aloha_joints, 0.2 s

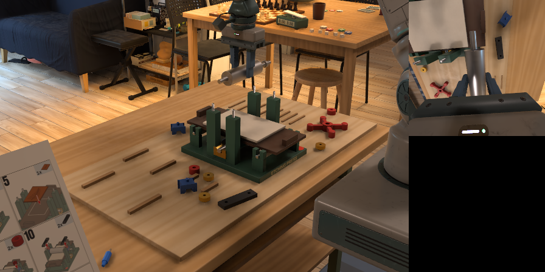R joints 35 39 34 89 -25 59 95, 608 -127 178, 1 -1 -100, 100 0 1, 40. Torso joints 542. Base. Camera -226 935 615, 61 -67 -42, -74 -67 -2
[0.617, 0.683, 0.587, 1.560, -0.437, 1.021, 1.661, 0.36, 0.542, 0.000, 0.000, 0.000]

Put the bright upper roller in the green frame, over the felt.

[0.605, 0.539, 0.618, 1.739, -0.381, 0.977, 1.727, 0.00, 0.543, 0.000, 0.000, 0.000]
